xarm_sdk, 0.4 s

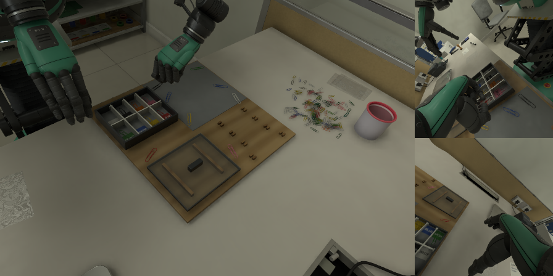R 430 9 207, 0 0 -100, 100 0 0, 96, tips 15 -12 123, 21 106 124, 4 106 125, -13 107 122, -28 104 102. L 385 271 98, 0 -3 -100, -1 100 -3, 0, tips 17 -34 107, 19 -55 108, 6 -44 65, -10 -41 58, -22 -41 52. Camera 892 -104 609, -43 49 -75, 64 76 13
right.set_servo_cartesian([430.3, 9.4, 207.2, -179.9, 0.0, 90.0])
right.set_gripper_position(850)
right.move_thumb(14.9, -12.0, 123.1)
right.move_index(21.1, 105.6, 124.2)
right.move_middle(3.9, 106.3, 125.3)
right.move_ring(-12.6, 106.7, 121.6)
right.move_little(-28.2, 104.3, 102.2)
left.set_servo_cartesian([385.3, 270.7, 98.1, -178.5, 0.0, -179.5])
left.set_gripper_position(4)
left.move_thumb(17.4, -34.0, 106.6)
left.move_index(18.7, -55.3, 108.3)
left.move_middle(6.3, -43.6, 64.9)
left.move_ring(-10.2, -41.0, 57.5)
left.move_little(-21.6, -41.0, 52.4)

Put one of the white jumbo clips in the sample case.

right.set_servo_cartesian([430.5, 9.3, 207.1, -180.0, 0.0, 90.0])
left.set_servo_cartesian([367.3, 150.7, 84.6, -177.9, 0.1, -177.9])
left.set_gripper_position(1)
left.move_thumb(17.7, -39.9, 103.0)
left.move_index(20.0, -48.5, 104.7)
left.move_middle(6.3, -44.6, 62.8)
left.move_ring(-10.4, -41.2, 57.2)
left.move_little(-21.3, -41.5, 51.5)
